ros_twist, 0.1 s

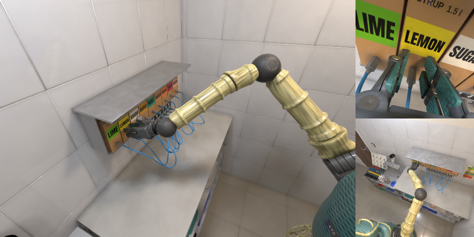R 1026 -313 395, 87 -32 -38, -35 -94 1, 30. Base. Camera 713 314 919, 9 -81 -57, -99 -10 -2

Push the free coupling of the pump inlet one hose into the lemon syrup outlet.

twist: {linear: {x: -0.002, y: -0.005, z: -0.022}, angular: {x: -0.01, y: -0.06, z: 0.00}}
gripper: {position: 0.030}
cmd_vel: {linear: {x: 0.000, y: 0.000}, angular: {z: 0.00}}
